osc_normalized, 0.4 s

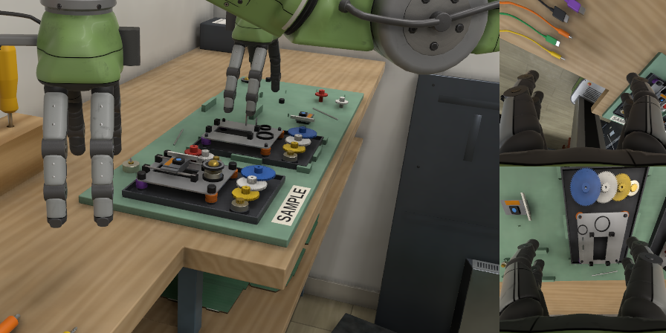R 462 -89 89, 0 0 -100, -8 100 0, 126, tips 18 -74 146, 18 73 146, -18 74 146, -18 -75 147. L 434 404 143, 0 0 -100, 51 -86 0, 126, tips 18 74 147, 18 -74 147, -18 -74 147, -18 74 147. Base. Camera 120 814 374, 32 -86 -40, -92 -38 6

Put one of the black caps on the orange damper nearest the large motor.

[0.026, -0.132, -0.005, 0.009, -0.036, -0.013, -0.69, 0.000, 0.081, 0.000, 0.000, -0.083, 0.001, 0.000, -0.068, -0.001, 0.000, 0.075, 0.002, 0.000, 0.000, 0.000, 0.000, 0.000, 0.000, -1.00, 0.000, 0.000, 0.000, 0.000, 0.000, 0.000, 0.000, 0.000, 0.000, 0.000, 0.000, 0.000, 0.000, 0.000, 0.000]
